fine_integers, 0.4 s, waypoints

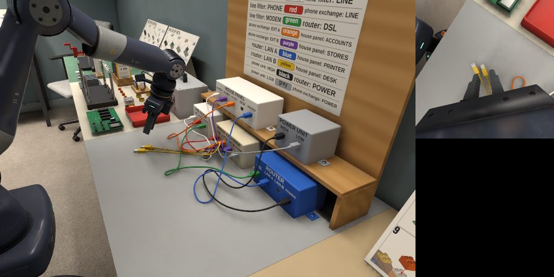R 489 180 78, -30 22 -93, 59 81 0, 25. Base. Camera 299 -643 486, 39 79 -48, 90 -44 1
48919,18010,7788,-8637,-26326,-1612,2471,0,0,0

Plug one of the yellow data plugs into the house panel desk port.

48339,18162,6850,-7549,-26608,-1363,2471,-4,1,1
